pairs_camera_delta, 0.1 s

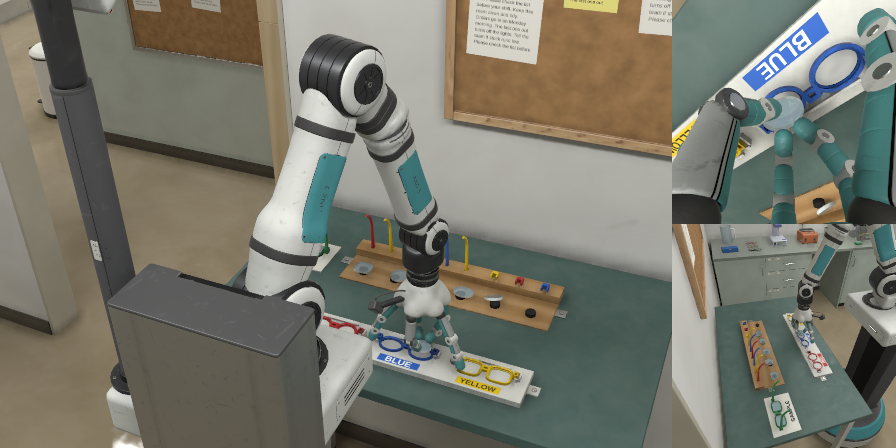R 164 224 1644, 4 83 55, 49 -50 72, 19, tips 0 -17 145, 89 -29 145, 10 14 146, -10 14 146, -93 -31 144. Base. Camera 1146, -5 -83 -55

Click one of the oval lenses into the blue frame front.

position x=+0 y=+3 z=+2 grip=-15 thumb thumb_x=+0 thumb_y=+8 thumb_z=-4 index index_x=+0 index_y=+0 index_z=+0 middle middle_x=-5 middle_y=-6 middle_z=-3 ring ring_x=+5 ring_y=-6 ring_z=-4 little little_x=+0 little_y=+0 little_z=+0
